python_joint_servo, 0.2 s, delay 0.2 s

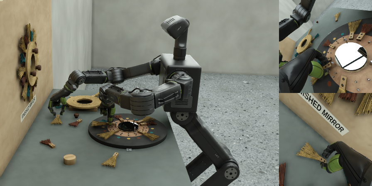R joints 70 11 -65 68 37 -74 46, 645 -33 870, 0 0 -100, 100 8 0, 20, tips 15 29 124, 24 64 125, 6 64 125, -10 40 66, -21 39 60. L joints 92 55 -100 120 106 -50 -33, 362 110 887, 0 0 -100, 1 100 0, 11, tips 14 -34 124, 23 -60 125, 7 -60 125, -10 -43 56, -22 -42 51. Torso joints 365. Base. Camera 357 1741 1580, -8 -95 -31, -100 6 6
right.servo_j([1.215, 0.200, -1.126, 1.184, 0.645, -1.295, 0.801])
right.gripper.move(0.020)
right.move_thumb(0.015, 0.029, 0.124)
right.move_index(0.024, 0.064, 0.125)
right.move_middle(0.006, 0.064, 0.125)
right.move_ring(-0.010, 0.040, 0.066)
right.move_little(-0.021, 0.039, 0.060)
left.servo_j([1.597, 0.963, -1.744, 2.103, 1.844, -0.865, -0.581])
left.gripper.move(0.011)
left.move_thumb(0.014, -0.034, 0.124)
left.move_index(0.023, -0.060, 0.125)
left.move_middle(0.007, -0.060, 0.125)
left.move_ring(-0.010, -0.043, 0.056)
left.move_little(-0.022, -0.042, 0.051)
torso.move(0.365)
base.move(0.000, 0.000, 0.000)

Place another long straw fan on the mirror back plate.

right.servo_j([1.202, 0.196, -1.130, 1.166, 0.640, -1.270, 0.789])
right.move_thumb(0.015, 0.030, 0.124)
right.move_index(0.024, 0.063, 0.125)
right.move_ring(-0.010, 0.040, 0.065)
left.servo_j([1.589, 0.960, -1.746, 2.097, 1.839, -0.860, -0.586])
left.gripper.move(0.000)
left.move_thumb(0.017, -0.050, 0.119)
left.move_index(0.022, -0.052, 0.122)
left.move_middle(0.006, -0.051, 0.121)
left.move_little(-0.021, -0.041, 0.051)
